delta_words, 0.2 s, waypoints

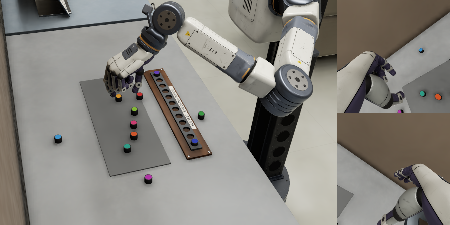R -223 551 1284, 0 100 0, -94 0 -33, 96, tips 15 -12 123, 21 106 124, 4 106 125, -13 107 122, -28 104 102. L -77 673 901, 1 100 0, 94 -1 33, 25, tips 15 -19 124, 16 -74 125, 6 -43 74, -10 -41 66, -22 -39 59. Camera 887, 3 63 77, 100 -5 0

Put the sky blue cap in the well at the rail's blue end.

R right 0 tipaway 0 L left 46 down 38 away 7 tipaway 0 open 7t499505500i500494500m500500501r500501500l501500501
